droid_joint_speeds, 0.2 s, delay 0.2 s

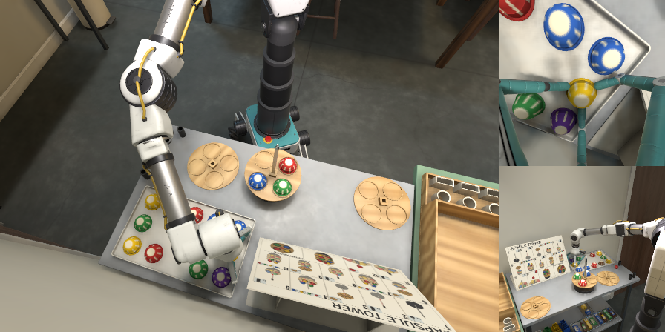R joints 63 41 -76 47 -103 72 129, 638 -365 -15, 0 0 -100, 54 84 0, 49, tips 0 -30 169, 27 15 169, -27 16 169. Torso joints 419. Base. Camera 764 -328 879, -40 10 -91, 27 96 -1

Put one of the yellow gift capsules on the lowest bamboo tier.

[0.06, 0.07, 0.00, 0.14, 0.00, 0.08, 0.07, 0.81, 0.000, 0.000, 0.000, 0.000, 0.000, 0.000, 0.000, 0.000, 0.000, 0.000, 0.000, 0.000, 0.00]
